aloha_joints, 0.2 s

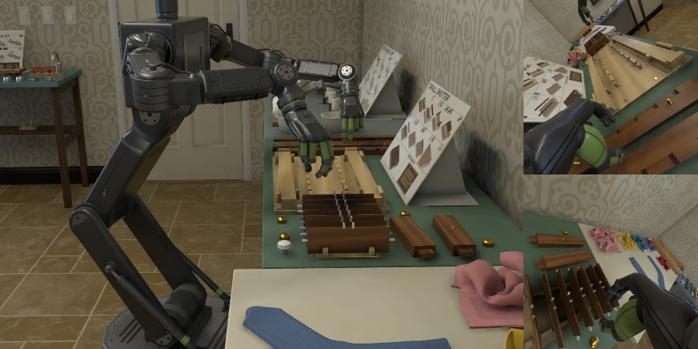R joints 74 63 -75 100 -133 82 -103, 538 -398 155, 0 0 -100, 77 -64 0, 32, tips 15 24 124, 24 70 125, 6 70 125, -10 40 67, -21 39 59. L joints 51 55 -52 70 104 -73 -73, 504 338 46, -1 -1 -100, -26 97 -1, 45, tips 15 -17 124, 24 -77 125, 7 -77 125, -10 -40 66, -22 -39 59. Torso joints 436. Base. Camera 803 -1794 588, -26 92 -30, 96 27 -2
[0.882, 0.954, -0.906, 1.219, 1.814, -1.281, -1.277, 0.47, 0.015, -0.017, 0.124, 0.024, -0.077, 0.125, 0.007, -0.077, 0.125, -0.010, -0.040, 0.066, -0.022, -0.039, 0.059, 1.297, 1.108, -1.316, 1.739, -2.319, 1.437, -1.799, 0.33, 0.015, 0.024, 0.124, 0.024, 0.070, 0.125, 0.006, 0.070, 0.125, -0.010, 0.040, 0.067, -0.021, 0.039, 0.059, 0.436, 0.000, 0.000, 0.000]

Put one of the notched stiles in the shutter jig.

[0.869, 0.946, -0.906, 1.206, 1.810, -1.269, -1.292, 0.47, 0.015, -0.017, 0.124, 0.024, -0.077, 0.125, 0.007, -0.077, 0.125, -0.010, -0.040, 0.066, -0.022, -0.039, 0.059, 1.298, 1.109, -1.316, 1.739, -2.319, 1.437, -1.799, 0.33, 0.015, 0.024, 0.124, 0.024, 0.070, 0.125, 0.006, 0.070, 0.125, -0.010, 0.040, 0.067, -0.021, 0.039, 0.059, 0.436, 0.000, 0.000, 0.000]
